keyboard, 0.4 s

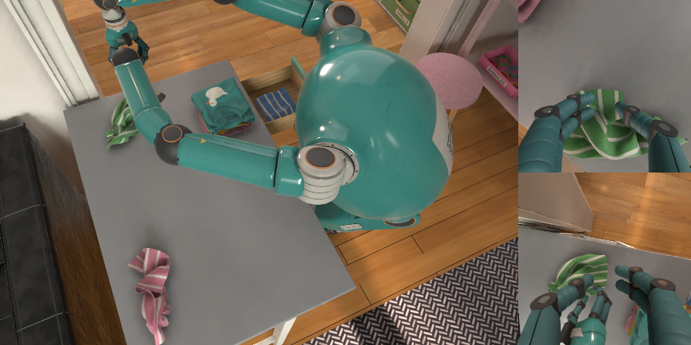R -363 898 888, 1 100 2, 78 -2 62, 30, tips 0 -24 145, 12 23 147, -12 23 146. L -327 1009 773, 1 100 2, -35 2 -94, 28, tips 0 23 145, 12 -22 146, -12 -22 147. Base. Camera 1740, 2 87 50, 100 -2 0

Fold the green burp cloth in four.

R> x1 L> f14 s2
